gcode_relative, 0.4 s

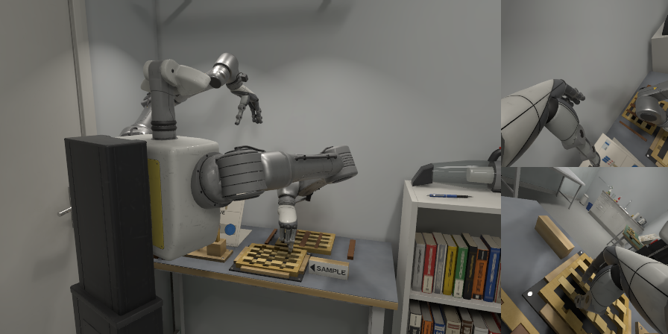R 522 -82 56, -5 0 -100, -80 -59 3, 19, tips 15 26 134, 17 75 135, 7 47 76, -11 45 68. L 571 154 501, 0 0 -100, -100 0 0, 104, tips 9 10 133, 25 -112 135, 6 -113 135, -11 -113 131. Base. Camera -499 -770 602, 74 64 -20, 65 -76 -1

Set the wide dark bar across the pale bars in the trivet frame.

T1 G91 G1 X72.6 Y-40.4 Z2.3 A-0.5 B-0.4 C22.1 S22.7
T1 M100 (middle) 0.0 0.1 0.9
T1 M100 (ring) 0.0 -1.3 1.1
